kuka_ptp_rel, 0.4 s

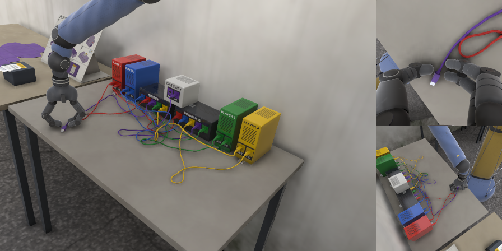R joints 72 54 -113 107 -57 -20 -153, 576 -348 7, -1 1 -100, 38 -93 -1, 23, tips 0 -23 159, 15 22 160, -15 22 160. Torso joints 918. Base. Camera -518 -732 673, 86 -9 -50, -4 -99 11

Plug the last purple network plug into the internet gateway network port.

PTP_REL {A1 -0.60, A2 -0.29, A3 -0.06, A4 -0.73, A5 0.62, A6 -0.08, A7 -0.50}
